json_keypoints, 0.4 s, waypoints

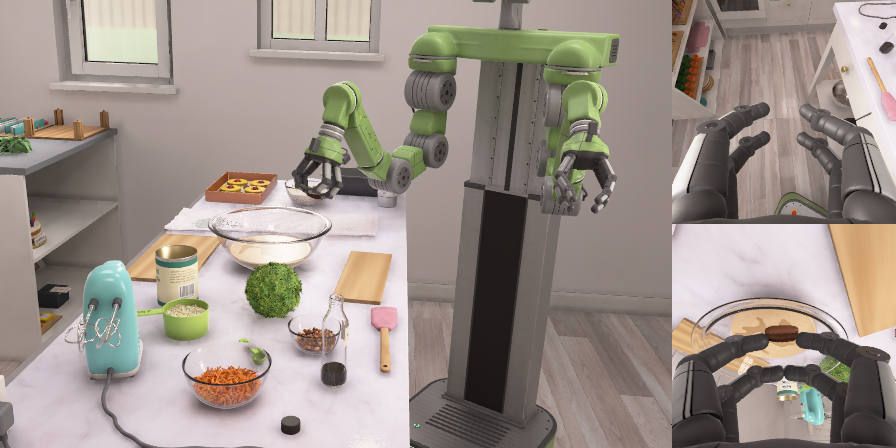R 567 -238 1065, 43 -3 -90, 8 100 0, 25, tips 18 -22 131, 18 19 131, -18 7 128, -18 -8 128. L 475 385 1156, 64 30 -71, 43 -90 0, 31, tips 18 24 147, 18 -23 147, -18 -24 147, -18 23 147. Base. Camera 1854 785 1519, -77 -56 -30, -60 80 3
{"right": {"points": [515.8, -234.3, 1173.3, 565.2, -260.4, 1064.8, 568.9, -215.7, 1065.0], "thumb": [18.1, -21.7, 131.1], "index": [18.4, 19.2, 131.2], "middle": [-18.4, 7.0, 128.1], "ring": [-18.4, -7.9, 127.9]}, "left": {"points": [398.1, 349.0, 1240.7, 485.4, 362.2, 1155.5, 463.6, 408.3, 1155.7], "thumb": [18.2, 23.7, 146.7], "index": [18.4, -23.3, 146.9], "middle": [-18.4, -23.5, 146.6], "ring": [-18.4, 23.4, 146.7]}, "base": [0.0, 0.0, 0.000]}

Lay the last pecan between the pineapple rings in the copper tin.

{"right": {"points": [453.9, -358.5, 1164.8, 495.8, -389.7, 1055.7, 505.8, -361.3, 1055.6], "thumb": [18.2, -16.4, 128.7], "index": [18.4, 10.9, 127.5], "middle": [-18.4, 6.5, 128.0], "ring": [-18.4, -6.9, 127.7]}, "left": {"points": [398.2, 348.9, 1240.6, 485.4, 362.4, 1155.5, 463.7, 408.4, 1155.7], "thumb": [18.2, 23.8, 146.7], "index": [18.4, -22.9, 147.3], "middle": [-18.4, -24.2, 146.7], "ring": [-18.4, 23.7, 147.1]}, "base": [-0.1, -0.2, 0.000]}
